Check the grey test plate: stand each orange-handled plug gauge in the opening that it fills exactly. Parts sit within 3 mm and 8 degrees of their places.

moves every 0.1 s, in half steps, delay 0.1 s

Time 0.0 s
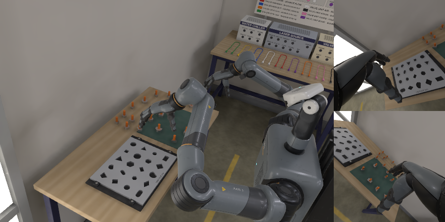C535 R580689569499600500403499525096t517487622i529606624m506607625r482607621e680686555 L511675475501600500597500474096t517513622i529394623m506393625r482393621e535653380

hold
B504500495
B516500481
B531499463
R492504506 L491506508 B543498447
B550497438
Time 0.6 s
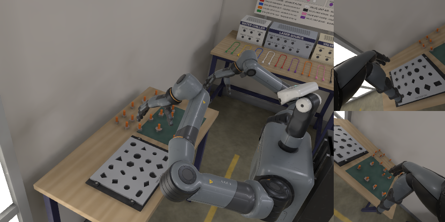C535 R582689580499600500407499537096t517487622i529606624m506607625r482607621e680687554 L502674495501600500593500463096t517513622i529394623m506393625r482393621e518653394

R498504506 B553497436
B551497441
B543498450
B531499464
B516499482
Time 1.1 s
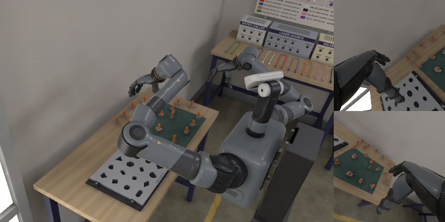C535 R588690596500600500415500553096t517487622i529606624m506607625r482607621e680687551 L494675527501600500584499446096t517513622i529394623m506393625r482393621e489653429

R502496494
L506494489
hold
hold
hold
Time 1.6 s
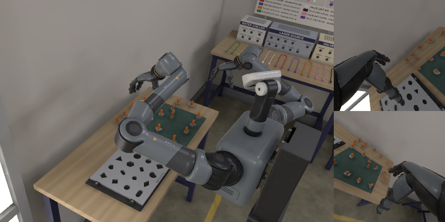C535 R588689596499600500415499553096t517487622i529606624m506607625r482607621e680687551 L494674528501600500584500446096t517513622i529394623m506393625r482393621e487653430

hold
hold
hold
hold
hold
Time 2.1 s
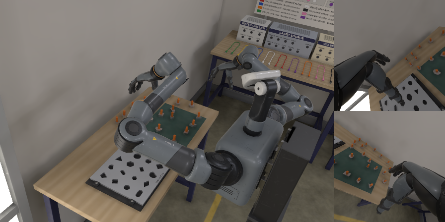C535 R589689596499600500415499553096t517487622i529606624m506607625r482607621e680686551 L494674528501600500584500446096t517513622i529394623m506393625r482393621e487653430

hold
Lr501511501
Lr504542495
Lr505563468
Lr504551450
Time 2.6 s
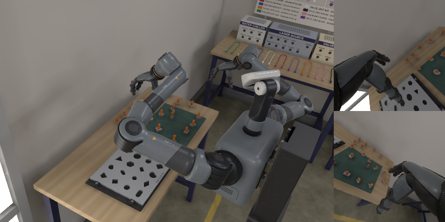C535 R589689596499600500416500554096t517487622i529606624m506607625r482607621e680687551 L494674528501600500584499446096t517513622i529394623m506393625r487449603e487653430

Lr501523457
Lr500504479
Lr500501493
Lm500501500r500500495
R491506508t500506502i499494501m500494500r501494500 L506510502500502500500t500494502i499506501m500506500r500499496
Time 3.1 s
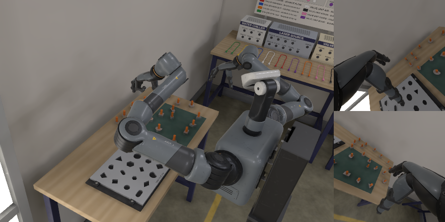C535 R589689596499600500416500554096t517487622i529606624m506607625r482607621e680687551 L494674528501600500584499446096t517513622i529394623m506393625r487461569e487653430

R478516521t500511502i499489501m500488500r501488500 L515526507500508500500t500489502i499511501m500512500
R461528538t500512501i499489501m500488500r501488500 L529548516500514500500t500488501i499512501m500512500
R444542553t500512500i499488500m500488500r501489500 L542566521500518500500t500489500i499512500m500512500
R434548562t500510500i499488500m500488500r501488500 L549578525500520500500t500490500i499512500m500512500
R433550567503502500500t500511500i499489500m500488500r501488500e460448540 L552582524500524500500t500488500i499511500m500512500
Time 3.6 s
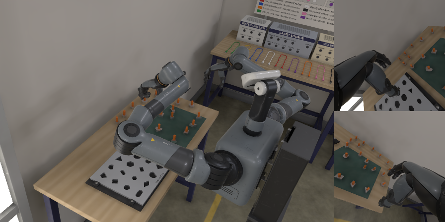C535 R577698607500600499415500553068t517504624i527588625m506589625r484589621e674679559 L503689532500600500576500435069t517497624i527412625m506411625r487460567e486659433

R433550567t500513500i499489500m500488500r501488500e453440539 L554582523500524500500t500487500i499511500m500512500
R434548562t500511500i499488500m500488500r501488500e447438537 L554582523500524500500t500489500i499512500m500512500
R444540553t500510500i499488500m500488500r501488500 L552584524501524498500t500490500i499512500m500512500
R460530540t500509500i499489500m500488500r501489500 L552584524501522498500t500491500i499511500m500511500
R477516522502502501500t500510500i499494500m500495500r500494500 L554582523500522500500t500490500i499506500m500505500e504538527
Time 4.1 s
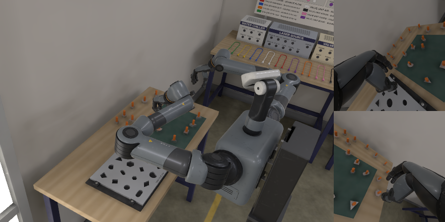C535 R561710623501600499416501554034t517520624i526570625m506570625r485570621e661664568 L517711539500600500560499420033t517480624i526430625m506430625r487460567e486670439

R491504508t500499500i500498500m500499500r500496500 L554580523500524500500t500501500i500502500m500501500e506534528
Rt500508498i499494498m500496499 L554580523500524500500t500492498i500506498m500506498r500500499e510538529
Rt500503500i500499500m500498500 L554582523502522501500t500498500i500501500m500502500r500500501e512538530
R500500500t500507498i500496499m500498499 L545572521503520500500t500494499i500503499m500502499r500500499
Rt501512497i500494499m500497499 L534556515501516498500t501488497i500505499m500504499r500500497
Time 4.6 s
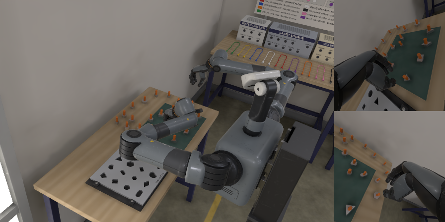C535 R560711624500600500416500555021t517528623i525565624m506566624r486566621e660663568 L532733546500600500541500409021t517473623i525435624m506435624r487460567e489680448

Rt500499500i500501500m500500501 L521538509500510500500t500499500i500499500m500501500r500501500
Rm500501501 L510520503m500498501r500500501
L502508501t499506502r500500502
hold
L498502499
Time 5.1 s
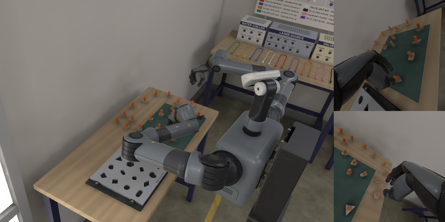C535 R560711624500600500416500555022t517528623i525565624m506566625r486566621e660663568 L534739547499600500537500407021t517472624i525435624m506434624r487460566e490683450

hold
Li500499500
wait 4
R498500499
hold
hold
L500502500
L500512503501500498500
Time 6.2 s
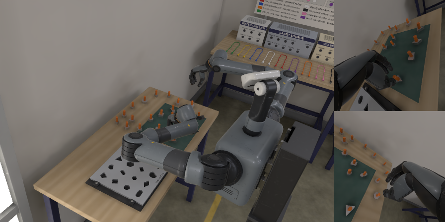C535 R560711624500600500416500555022t517527623i525565624m506566625r486566621e660663568 L534739547500600500537500407022t517473624i525434624m506434624r487460567e490683449

L500524503t500498500i500502500m500502500
L500530503t500496499i500501500m500501500
L500530500t501492498i500502499m500503499r500500498
L500522500t500495500i500503500m500504500r500500501
L500512500t500498501r500500501
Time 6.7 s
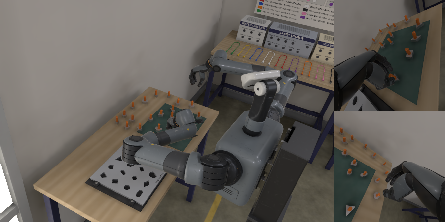C535 R560711624500600500416500555022t517527623i525565624m506566625r486566621e660663568 L534746548500600500537500407013t517466623i525436624m506437624r487460566e491688450

Lt500499501m500504501r500500501
Lt500497500i500503500m500504500
Lt500495500i500504500m500505500
Lt500497500m500505500
Lt500501500i500504501m500500499
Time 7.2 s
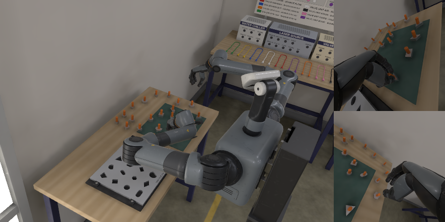C535 R560711624500600500416500555022t517527623i525565624m506566625r486566621e660663568 L534746548500600500537500407007t517465624i525441624m506442625r487460567e491688450

Li500504500m500499499
Li500505500
Lt500497499i500502499m500501500
L501496498t500493498i500502499m500503499r500500499
L501478498r500500497
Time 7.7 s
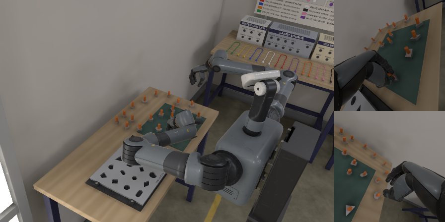C535 R560711624500600500416500555022t517527623i525565624m506566625r486566621e660663568 L534746547500600500537500407006t517465624i524445624m506441625r487460567e491688450

L497458497t500493498i500502499m500503499e494468498
L480438489500506500500t501493498i500503499m500504498r500500497e487458481
L461426478500510500500t501492498r500500497e478456457
L436446461498510499500i500503499m500505498r500500497e475466433
L418472449498510499500t501492498r500500497e474476417
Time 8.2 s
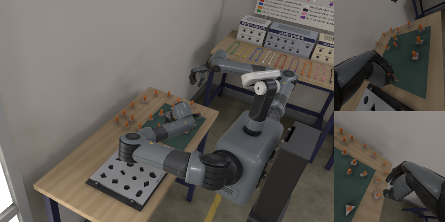C535 R560711624500600500416500555022t517527623i525565624m506566625r486566621e660662568 L526732543500600500532500405004t517463623i524445624m506441624r487460562e486679440

L410490445500510500500t501491498i500504499m500506498r500500497e479480408
L409498447500512500500t501491497
L409504447500512500500r500499498
L415512449499510502500t501491497r500499498
L436526461499508502500
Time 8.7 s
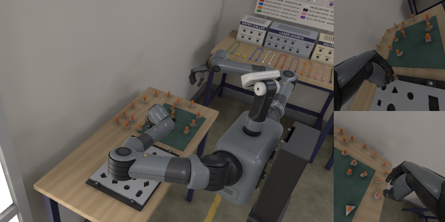C535 R560711624500600500416500555022t517527623i525565624m506566625r486566621e659663568 L502732528500600500522500402003t517463623i524446624m506441625r487459558e483675416

L459538474498506499500
L482536488m500507497r500499499
R500500500 L494524498
L502514501
hold
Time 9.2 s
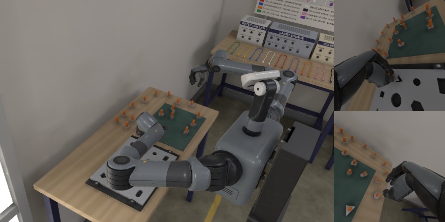C535 R560711624500600500416500555022t517527623i525565624m506566625r486566621e660663568 L496739525500600500519500402003t517463623i524446624m506442625r487458557e484678413

L500502500
hold
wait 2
L501502498502500501500
L503506497505500504500
L505510497506500505500
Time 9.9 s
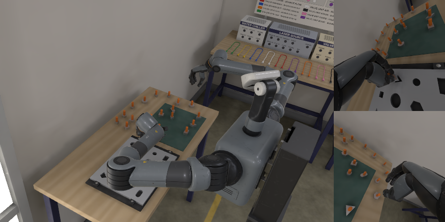C535 R560711624500600500416500555022t517527623i525565624m506566625r486566621e660663568 L496740525500600501519501402003t517463623i524446624m506442625r487458557e484679412

L504512498506500505500
L504512498506498505500
L504510498505498504500
L504510498
L503510500e500500500
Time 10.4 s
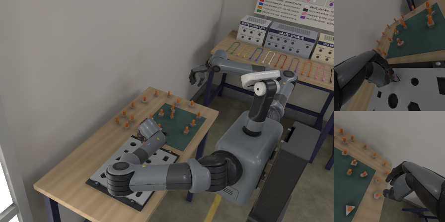C535 R560711624500600500416500555022t517527623i525565624m506566625r486566621e660663568 L497743525495600506520506402003t517463623i524446624m506442625r487458557e484683410

L500512500
L500510500
L500508500
hold
hold
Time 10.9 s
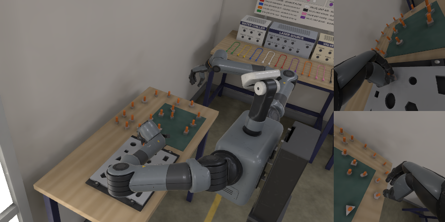C535 R560711624500600500416500555022t517527623i525565624m506566625r486566621e660662568 L497745525495600506520507402003t517463623i524446624m506442625r487458557e484684411

Lt500492498r500499500
Lt500496499i500501500m500503499
L498500499t500500499i500499500m500499500r500501500
Lt500501500r500501500
L500498500t500502500i500498500m500498500
L500496500t500502500i500497500m500498500
L500492500t500503500i500496500m500497500
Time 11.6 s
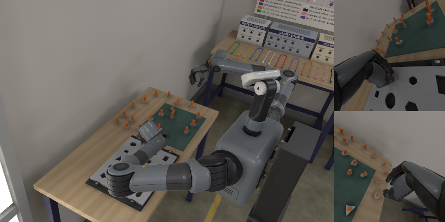C535 R560711624500600500416500555022t517527623i525565624m506566625r486566621e660662568 L497745525495600506520506402007t517465623i524444624m506439625r487458557e484683411

L500476500t500507500i501491500m500494500r500501504
L505458504500504500500t500506500i501492500r500502506
L529460524500518500500m500497499r500502506
L556472545497530500500r500500506
L569484558494536501500i500499500
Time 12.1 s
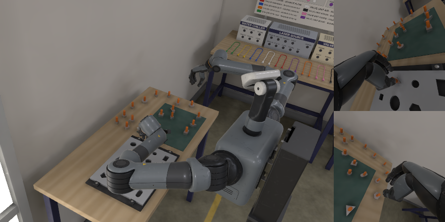C535 R560710623500600500416500555022t517527623i525565624m506566625r486566621e659662568 L502738528496600506511506401021t517472623i525435624m506434624r487460563e483679416

L573494559496538499500e499482577
L573498559497536500500r500500501
L573498559497536500500r500500501
L574498558498538499500
L574500558498538499500
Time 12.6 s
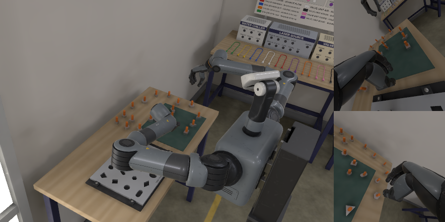C535 R560711624500600500416500555022t517527623i525565624m506566625r486566621e660663568 L522736544497600503476502403022t517472623i525434624m506434624r487460566e486676438

L573500559498536499500
L573498559498536499500
L573500559497536500500
L570502557497536500500e548506583
L561506549498530499500e545510565
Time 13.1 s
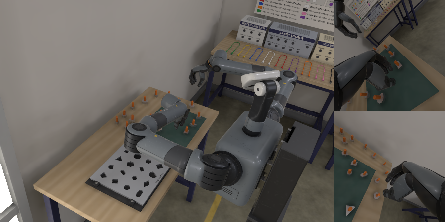C535 R560711624500600500416500555022t517527623i525565624m506566625r486566621e660663568 L544737562499600500441499419022t517472623i525434624m506434624r487459567e496677461

L547510538500524497500
L525512520501514498500
L506510505
hold
L497502497
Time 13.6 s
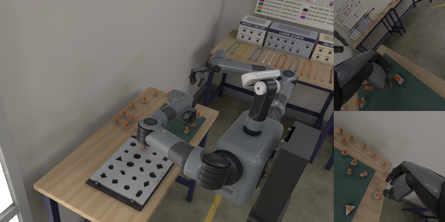C535 R560711624500600500416500555022t517527623i525565624m506566625r486566621e660662568 L551739567500600500432500427022t517472623i525434624m506434624r487459567e502680468

hold
hold
hold
L500500500
L501502498
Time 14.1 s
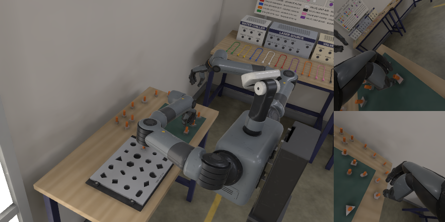C535 R560711624500600500416500555022t517527623i525565624m506566625r486566621e660662568 L551740567500600500432500427022t517472623i525434624m506434624r487459567e501680468

L504512498
L505524497499500502500t500498500i500501500m500502500
L505528497i500500501m500500501
L501526498t500494499i500502500m500502500r500500498
L501520498t500497500i500503500m500504500r500501500
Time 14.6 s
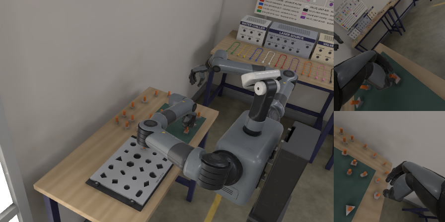C535 R560711624500600500416500555022t517527623i525565624m506566625r486566621e660662568 L552746566500600500432499427017t517469623i525435625m506435624r487459566e502682468

L500510500t500497500i499506500m500505500r500500501
L500504500t500498501m500504500r500500501
Lt500497500i500505500m500505500
Lt500497500i499506500m500505500
Lt500496500i499506500m500505500
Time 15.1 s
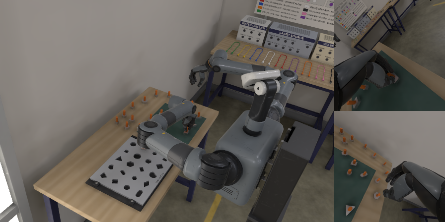C535 R560711624500600500416500555022t517527623i525565624m506566625r486566621e660662568 L552747566500600500432499427007t517466623i524442625m506441625r487460567e502683468

Lt500501500i499506500m500500499
Lt500497499i500502499m500501499
Lt501492497i500503498m500503498r500500498
Li500501498r500500497
L500496500i500502499m500504499r500500497
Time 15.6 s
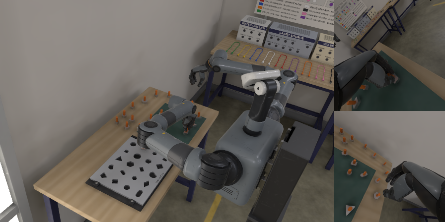C535 R560711624500600500416500555022t517527623i525565624m506566625r486566621e660662568 L552747566500600500432499427004t517464623i524445624m506442624r487460565e502683468

L500480500r500500497
L498460496i500503499r500500497
L491440482500502500500t500494499m500505498r500500497e483464483
L484428466
L471444440t500492498i500504499r500500497
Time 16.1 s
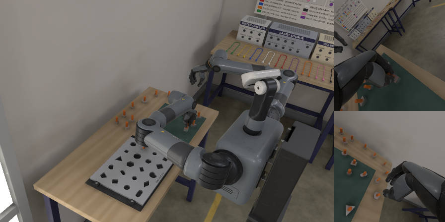C535 R560711624500600500416500555022t517527623i525565624m506566625r486566621e660662568 L550735563499600500431500427004t517464623i524445624m506442625r487460561e499677464

L462470420498502499500t500491497m500505498
L457488411m500506498r500499498
L455496409498502499500m500506497r500499498e458492412
Re498498499 L455500409498504499500e465492410
L456502408r500499499e474492409
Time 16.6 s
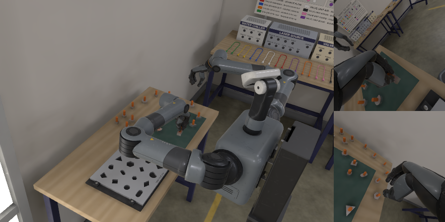C535 R560711624500600500416500555022t517527623i525565624m506566625r486566621e659661568 L537731537500600501430500429003t517464623i524445625m506443625r487459557e487674441

L456500408498502499500
L457500411498502499500
L457508411
L459520415498504499500
L470534439
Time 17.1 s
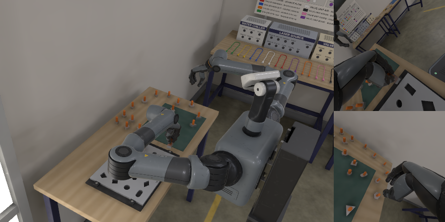C535 R560711623500600500416500555022t517527623i525565624m506566625r486566621e659662568 L525734514500600501428501430003t517464623i524445625m506443625r487458557e484674415

L482544465e501510473
L493538487
L498524496
L501514498499500502500
L500508500
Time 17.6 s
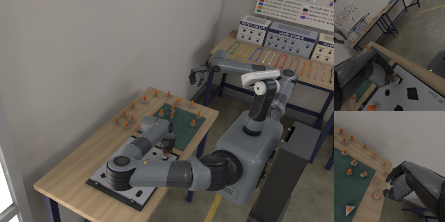C535 R560711624500600500416500555022t517527623i525565624m506566625r486566621e659662568 L524741511500600500428500431003t517464623i524445625m506443625r487458557e484676411

hold
hold
hold
L501500498501504498500
L503506497504510498500
L502510494507516498500
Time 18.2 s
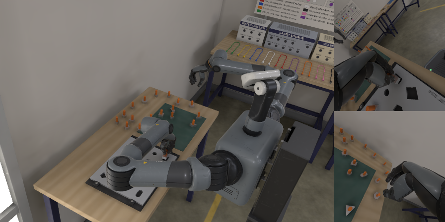C535 R560711624500600500416500555022t517527623i525565624m506566625r486566621e659662568 L524742511500600501426501432003t517464623i524445625m506443625r487458557e484677411

L501510496508514496500
L501510498504508498500
L501510498
L501510498
L501510498
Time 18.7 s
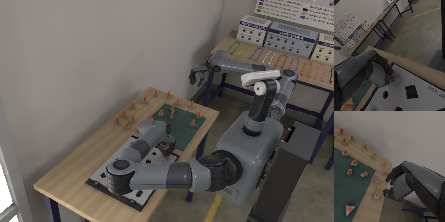C535 R560711624500600500416500555022t517527623i525565624m506566625r486566621e659662568 L524745510502600505421505439003t517464623i524445625m506443625r487458557e484680410

L500508500
L500504500
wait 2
Lt500493498i500502499m500504498
L500500500t500498500i500501500m500501500
Lt500501500i500499500m500499500
L500498500t500501500i500499500m500499500
